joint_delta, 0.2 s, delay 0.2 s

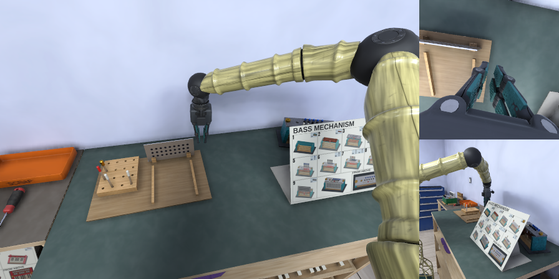R joints 112 25 59 95 -71 -68 63, 781 -33 152, 1 0 -100, -4 -100 -1, 15. Torso joints 686. Base. Head -5 41. Camera 134 -8 693, 75 -7 -65, -9 -100 0

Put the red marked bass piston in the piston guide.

R486398526471512504550500 B500500500
